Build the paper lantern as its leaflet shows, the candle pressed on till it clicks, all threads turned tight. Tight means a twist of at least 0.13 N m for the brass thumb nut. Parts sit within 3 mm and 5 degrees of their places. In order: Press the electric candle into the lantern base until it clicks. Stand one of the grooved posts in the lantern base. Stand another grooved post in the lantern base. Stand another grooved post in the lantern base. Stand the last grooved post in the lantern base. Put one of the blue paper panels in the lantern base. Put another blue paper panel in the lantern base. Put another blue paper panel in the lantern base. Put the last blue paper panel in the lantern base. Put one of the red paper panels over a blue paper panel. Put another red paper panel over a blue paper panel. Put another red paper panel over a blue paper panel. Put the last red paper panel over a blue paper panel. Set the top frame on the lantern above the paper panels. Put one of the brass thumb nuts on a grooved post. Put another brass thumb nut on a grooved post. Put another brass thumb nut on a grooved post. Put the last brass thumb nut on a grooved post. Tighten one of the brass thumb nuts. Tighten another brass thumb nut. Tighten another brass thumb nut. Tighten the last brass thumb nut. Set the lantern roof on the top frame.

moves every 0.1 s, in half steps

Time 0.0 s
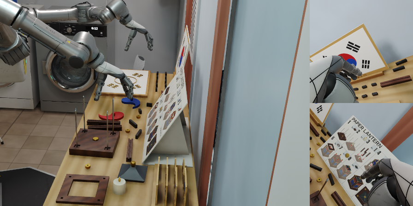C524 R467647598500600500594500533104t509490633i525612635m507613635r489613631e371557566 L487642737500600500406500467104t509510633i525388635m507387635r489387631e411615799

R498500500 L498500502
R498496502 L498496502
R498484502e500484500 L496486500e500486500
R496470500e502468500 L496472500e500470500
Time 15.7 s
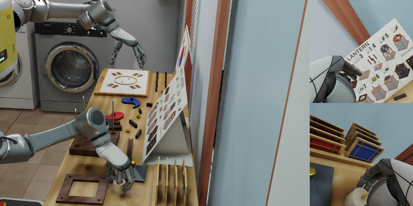C524 R480698532500600501583501444045t514520634i525581635m506581635r489543572e390644489 L477631644500600500400500508104t509510633i525388635m507387635r489387631e437598733

hold
Rt501504500i500495500m500496500
Rt500503500i500496500m500496500
Rt500498500i500496500m500501500
Rt500507499m500497499r500500499
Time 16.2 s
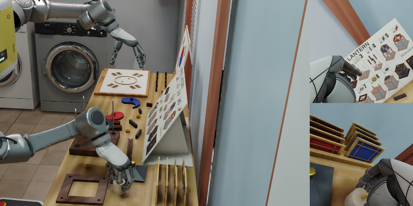C524 R480698532500600501583501444037t514523634i526576635m506576635r489544572e390644489 L477631644500600500400500508104t509510633i525388635m507387635r489387631e437598733

R498498500t502523494i499491497m500490496r500500497
R498482500t504537488i498484495m500483494
R500460500t503535488r500500497e511478489
R502430506498492500500t503535488i498482495m499482494r500500497
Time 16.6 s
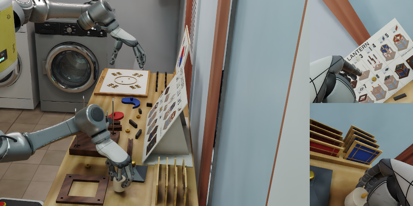C524 R480695532500600501583501444034t515526633i526575635m507575634r489544569e391642487 L478631644500600500400500508104t509510633i525388635m507387635r489387631e437598733

R507406512498482500500t504537486i497480494m499481493r500500497
R511396513500474500500t504539485i497479494m499480493r500500497
R513394517500470500500t504540484r500501497e525436475
R513394517500470502500t504540484r500501497
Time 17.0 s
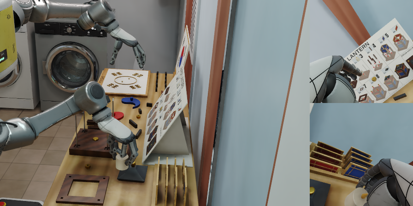C524 R482672535500600500591500459033t515526634i526575635m506575635r489544565e395631482 L477631644500600500400500508104t509510633i525388635m507387635r489387631e437598733

R515392517500470502500t504540484r500501497
R515392517502472500500t504539485m500480492r500501497
R511392517502470500500t504539485
R507396526500468500500t504539485r500501499e524436491
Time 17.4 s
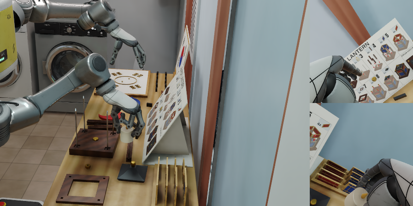C524 R485651538500600500597500478033t515526634i526575635m506575635r489545561e400617479 L478631644500600500400500508104t509510633i525388635m507387635r489387631e437598733

R504402538500464500500t504539485r500501499e528436497
R493420560502458500500t504539485
R480440581502454500500t504539485
R469466594500456500500t504539485
